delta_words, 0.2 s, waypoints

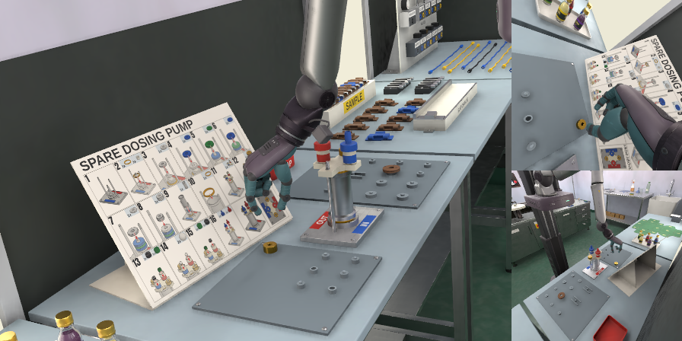R -35 455 1107, -3 99 15, -97 0 -24, 18, tips 15 24 125, 15 70 125, 7 43 74, -10 40 66, -22 39 59. Base. Camera 1369, -4 32 95, 99 13 0

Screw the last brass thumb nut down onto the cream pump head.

R left 3 down 39 away 2 ccw 1 close 1t500500500i500500500m500500500r500500500l500500500 B500500500
